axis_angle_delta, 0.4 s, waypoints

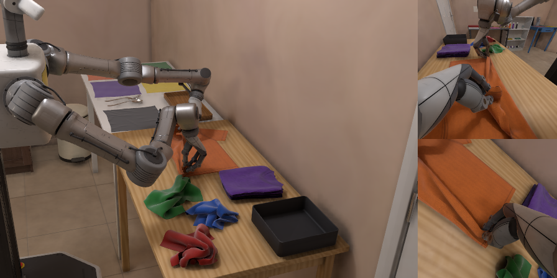R 612 -56 814, -47 -2 -88, 88 5 -47, 0, tips 19 52 131, 26 62 136, 6 59 135, -11 53 131. L 667 239 843, -57 -5 -82, -9 100 0, 1, tips 18 -46 132, 24 -62 135, 7 -63 135, -11 -58 131. Base. Camera 181 -1642 1747, 28 85 -44, 95 -30 4

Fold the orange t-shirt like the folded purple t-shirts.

right position: 0.0 0.0 0.0; thumb: 0.4 3.2 -2.0; index: -0.6 -2.7 -1.3; middle: -0.1 -1.4 -0.7; ring: 0.0 0.0 0.0
left position: -0.5 0.1 -0.2; rotation: -0.02 -1.00 -0.04 0.6; gripper: 0.0; thumb: 0.0 -1.0 -0.3; index: -0.1 0.8 -0.3; middle: 0.0 0.4 -0.2; ring: 0.0 0.0 0.0
base: 0.0 0.0 0.0
